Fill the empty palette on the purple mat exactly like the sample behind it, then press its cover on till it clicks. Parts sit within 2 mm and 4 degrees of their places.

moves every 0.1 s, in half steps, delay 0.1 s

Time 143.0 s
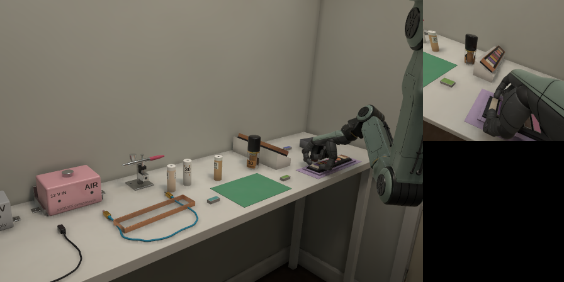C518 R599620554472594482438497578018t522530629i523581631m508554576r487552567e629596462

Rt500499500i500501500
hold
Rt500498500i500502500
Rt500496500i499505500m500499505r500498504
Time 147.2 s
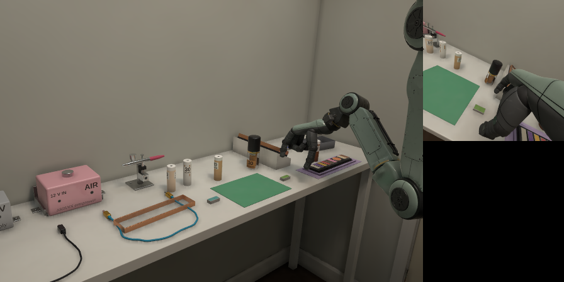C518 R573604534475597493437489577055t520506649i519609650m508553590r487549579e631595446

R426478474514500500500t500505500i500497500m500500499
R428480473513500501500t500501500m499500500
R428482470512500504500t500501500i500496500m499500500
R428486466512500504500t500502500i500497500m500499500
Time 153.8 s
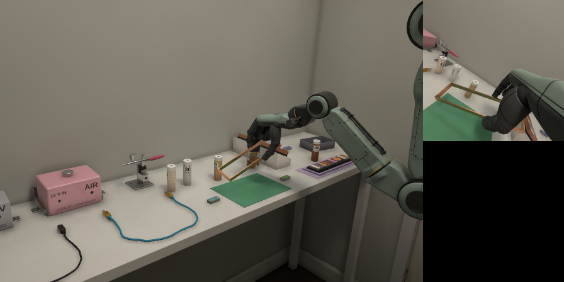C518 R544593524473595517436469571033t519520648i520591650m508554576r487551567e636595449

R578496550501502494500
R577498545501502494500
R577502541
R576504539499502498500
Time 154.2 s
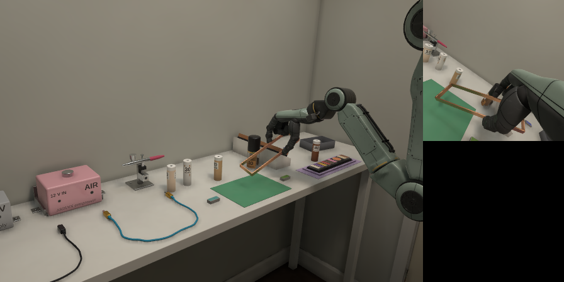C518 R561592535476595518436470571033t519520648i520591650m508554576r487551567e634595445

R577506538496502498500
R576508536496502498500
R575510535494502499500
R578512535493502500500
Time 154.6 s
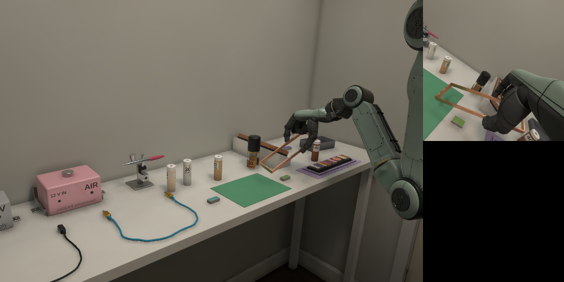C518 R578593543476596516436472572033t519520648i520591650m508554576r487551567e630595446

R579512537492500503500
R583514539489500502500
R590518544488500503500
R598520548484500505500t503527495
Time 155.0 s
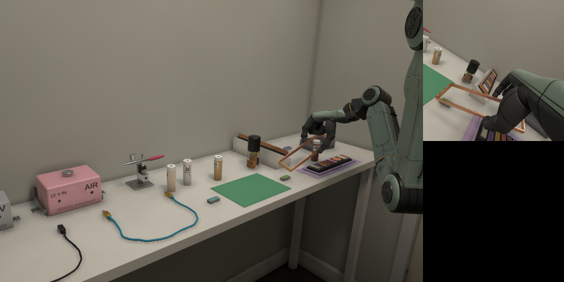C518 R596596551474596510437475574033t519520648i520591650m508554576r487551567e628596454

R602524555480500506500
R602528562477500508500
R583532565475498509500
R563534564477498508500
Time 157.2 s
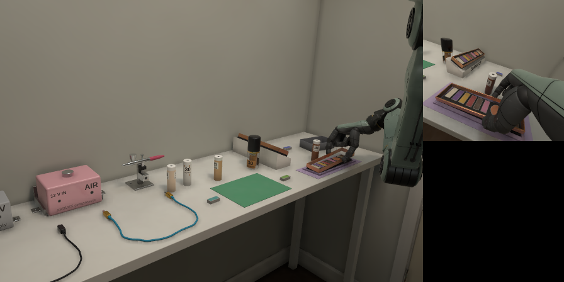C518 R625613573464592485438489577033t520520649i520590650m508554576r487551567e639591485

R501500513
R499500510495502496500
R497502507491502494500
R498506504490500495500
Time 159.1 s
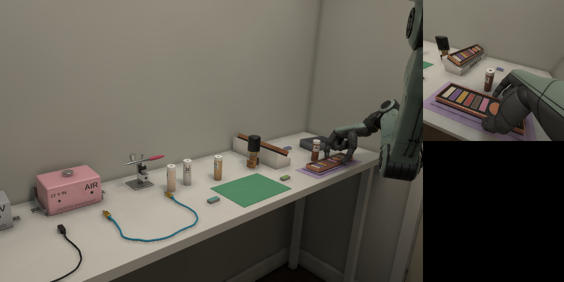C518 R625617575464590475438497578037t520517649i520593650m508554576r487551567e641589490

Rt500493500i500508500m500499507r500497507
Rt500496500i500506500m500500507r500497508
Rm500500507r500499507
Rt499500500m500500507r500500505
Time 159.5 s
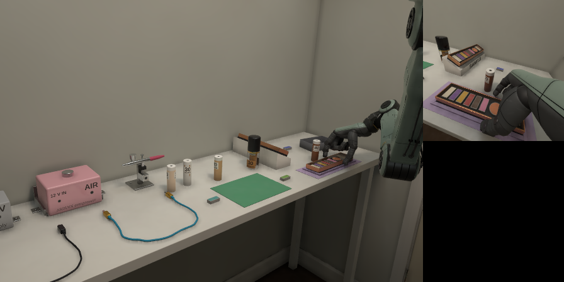C518 R625617575464590475438497578047t520511649i520601650m508553583r487548575e641589490

Rr500500504
Ri499500500
hold
Rm500500501
hold
R499498498t500502500i500499500
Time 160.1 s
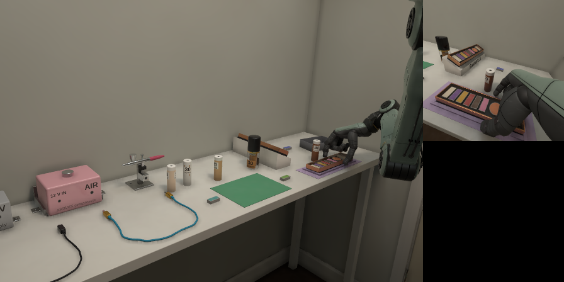C518 R625617575464590475438497578047t519511649i519601650m508553589r487548579e641589490

R499488498t500506500i500495500
R499478498t500509500i500492500
R500474500499500498500t500511500i500490500
R497478499501500497500t500511500i500489500
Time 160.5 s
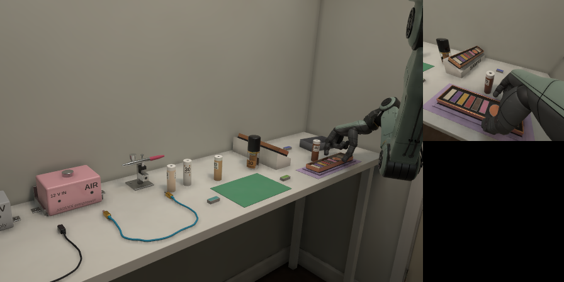C518 R625613575465590475438498578035t519519649i519593650m508553590r487548579e641589491

R495484496501498497500t500510500i501489500
R494490494501498497500t500508500i501494500
R493496497500498496500t500502500i501495500
R494500494500498496500t500503500i500497500
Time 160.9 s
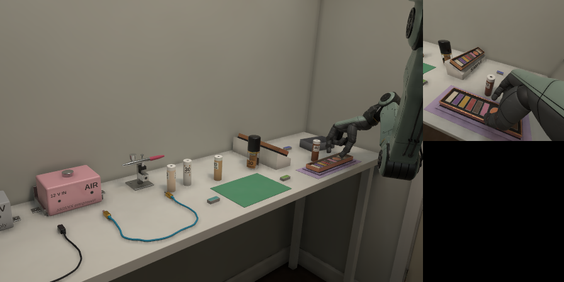C518 R624610574468591475437499578020t519529649i520584650m508553590r487548579e640589491

R495502496t501504499i501492499m500500499
R496506498501500497500t500501500i500499500m499500500
R499508498
R499510498t500499500
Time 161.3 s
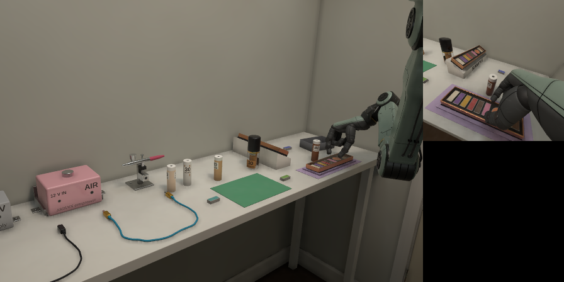C518 R623611574470592475437500577016t520531648i521579650m508553589r487548579e639589491

R500512500
R500514500
R500518500
R499524498
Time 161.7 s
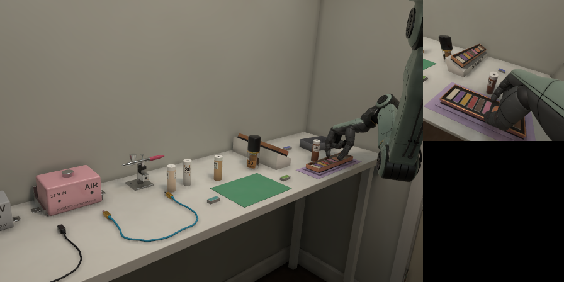C518 R624613574469592475436500577017t520531648i521581650m507553590r487548579e639589490

R499530498t499500501i499501500
R497534499
Rt497500501i498501500
hold
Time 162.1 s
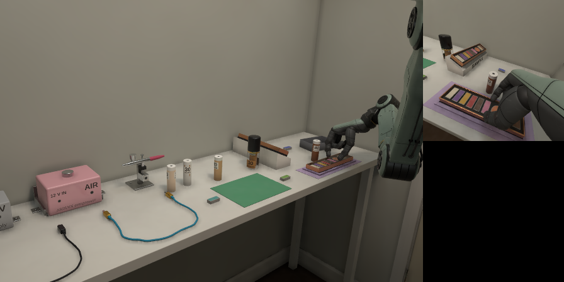C518 R624614574470592475436500577017t522531648i521581650m507553590r487548579e639589490

Rt495500501
R497534495i497502500
R497532495t494497500i497504500
R499516498500500500500t493492500i496509500
R500496500t493487500i497513500
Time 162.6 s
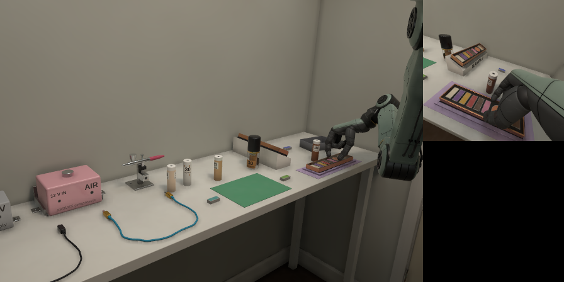C518 R624614574470592475436500577016t522532649i520581650m507553590r487548579e639589491

R501476502t493481500i497519500
R502458499t499485499i498516499
R511442491504502500500t503490500i500509500
R519432481509502496500t504493500i502505500
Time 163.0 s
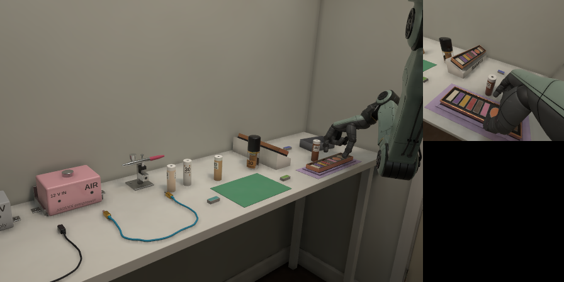C518 R624609574470592475436500577042t515515649i518599650m507553590r487548579e640589492

R514430467519502492500
R502434456526502488500t501498500
R493442449527502487500
R488450448527502487500
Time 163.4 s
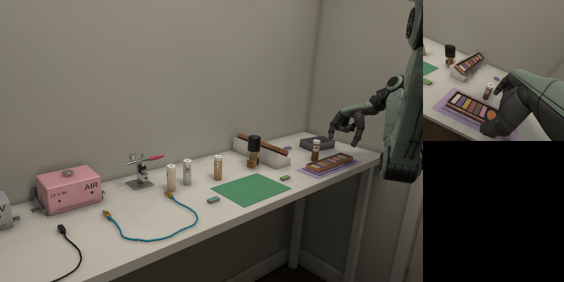C518 R627594568476596489437493578051t519508649i520604650m507553590r487548579e640590487

R488456455524500489500
R489462462521500491500
R493474471516502492500
R494482480511500495500
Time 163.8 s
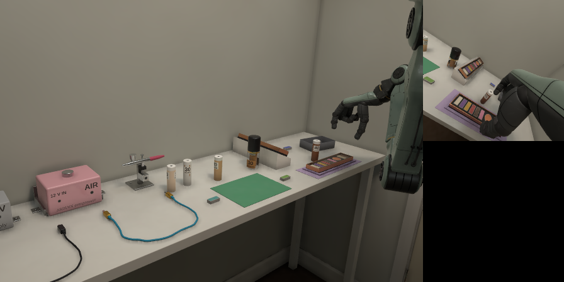C518 R625584559484598509437483576051t519508649i520604650m507553590r487548579e636593477

R495492489
R499498498500500500500
hold
hold
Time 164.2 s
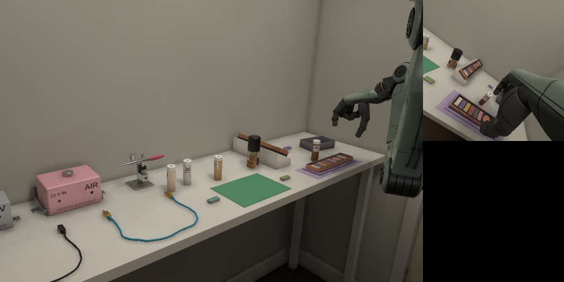C518 R625581556487598514438481576051t519508649i520604650m507553590r487548579e635594474

hold
hold
hold
hold
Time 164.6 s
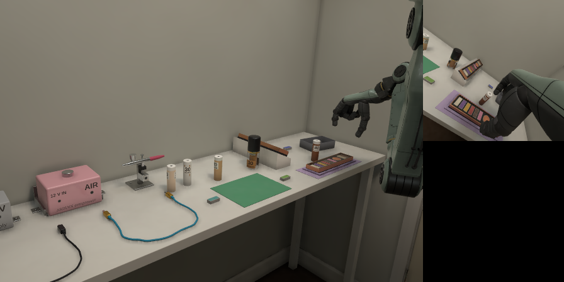C518 R624581556487598514437481576051t519508649i520604650m507553590r487548579e635594474

hold
hold
hold
hold
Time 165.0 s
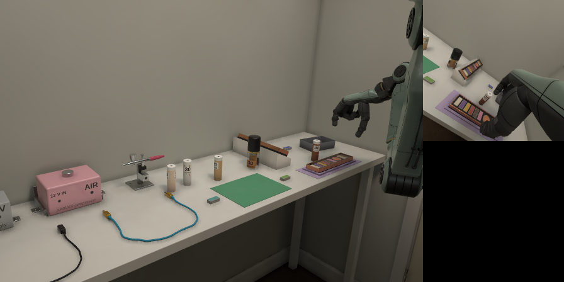C518 R624581556487598514437481576051t519508649i520604650m507553590r487548579e635594474

hold
hold
hold
hold
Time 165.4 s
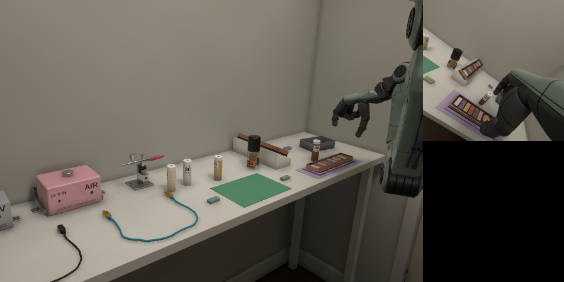C518 R624581556487598514437481576051t519508649i520604650m507553590r487548579e635594474

done
